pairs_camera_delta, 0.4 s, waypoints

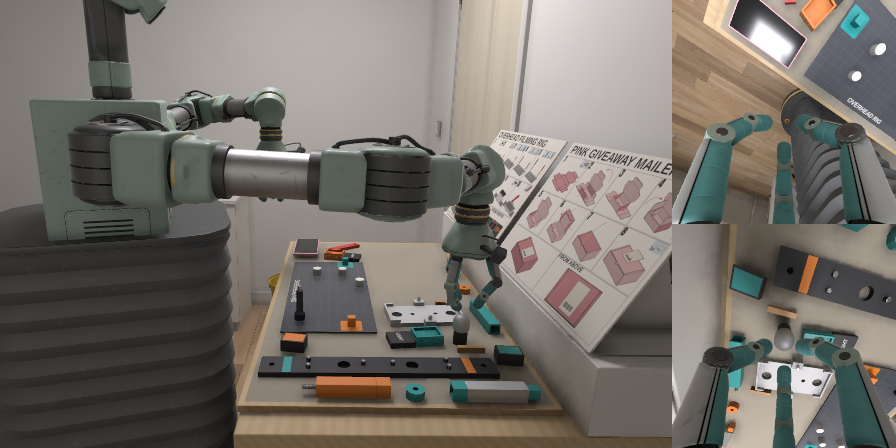R 237 139 874, -2 97 25, -97 -8 24, 32, tips 0 -24 147, 20 12 147, -21 12 146. L -173 -78 1287, -1 97 25, 90 12 -43, 32, tips 0 24 147, 21 -12 146, -21 -12 147. Base. Camera 455, 1 -97 -25

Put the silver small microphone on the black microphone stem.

R: position x=-2 y=+64 z=+18 rotation rx=-0.1 ry=+0.2 rz=-0.6 grip=+10 thumb thumb_x=+0 thumb_y=-5 thumb_z=+0 index index_x=+4 index_y=+3 index_z=+0 middle middle_x=-4 middle_y=+3 middle_z=+0 | L: position x=+0 y=+0 z=+0 grip=-1 index index_x=+0 index_y=+0 index_z=+0 middle middle_x=+0 middle_y=+0 middle_z=+0
